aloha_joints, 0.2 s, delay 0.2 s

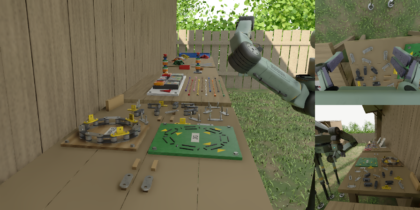R joints -30 118 54 111 49 108 83, 492 -208 210, 0 0 -100, 0 100 0, 120. Torso joints 576. Base. Camera 569 1255 412, 23 -94 -25, -97 -24 0
[-0.516, 2.058, 0.950, 1.935, 0.857, 1.888, 1.445, 1.00, 0.576, 0.000, 0.000, 0.000]

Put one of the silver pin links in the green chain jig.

[-0.518, 2.060, 0.947, 1.938, 0.855, 1.888, 1.442, 1.00, 0.576, 0.060, -0.053, 0.089]
